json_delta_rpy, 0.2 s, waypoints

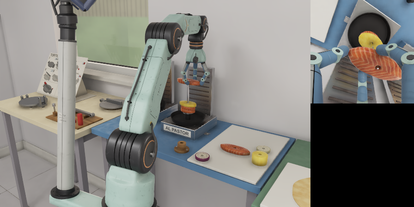R 542 23 246, 1 2 -100, 18 98 2, 54, tips 0 -35 146, 31 17 146, -30 18 146. Base. Camera -677 -420 580, 84 45 -32, 46 -89 -2

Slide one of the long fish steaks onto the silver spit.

{"arm": {"position": {"x": 0.1, "y": 0.1, "z": -25.9}, "rotation": {"roll": 5.0, "pitch": -0.8, "yaw": 0.0}, "grip": 0.28, "thumb": {"thumb_x": 0.0, "thumb_y": 5.8, "thumb_z": -1.3}, "index": {"index_x": -12.0, "index_y": -5.6, "index_z": -3.6}, "middle": {"middle_x": 11.3, "middle_y": -3.8, "middle_z": -3.0}}, "base": {"forward": 0.0, "left": 0.1, "turn_left": 0.0}}
